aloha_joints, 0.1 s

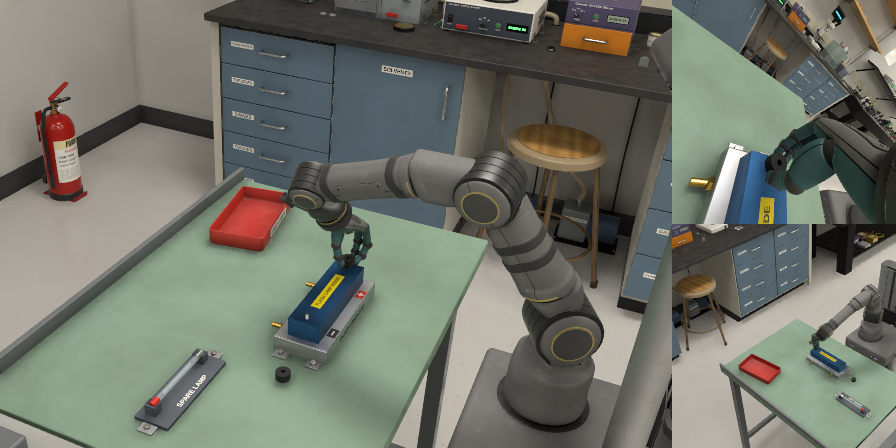R joints -26 27 -33 90 -19 83 118, 454 -95 84, 0 0 -100, -48 -88 -1, 18, tips 12 22 104, 18 53 106, 4 51 105. Torso joints 467. Base. Camera 43 1015 842, 32 -80 -50, -92 -40 5
[-0.457, 0.466, -0.580, 1.574, -0.340, 1.441, 2.053, 0.22, 0.012, 0.022, 0.104, 0.018, 0.053, 0.106, 0.004, 0.051, 0.105, 0.467, 0.000, 0.000, 0.000]

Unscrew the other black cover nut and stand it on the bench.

[-0.520, 0.173, -0.548, 1.922, -0.641, 1.019, 1.683, 0.04, 0.014, 0.034, 0.101, 0.018, 0.042, 0.102, 0.004, 0.049, 0.104, 0.468, 0.000, 0.000, 0.000]
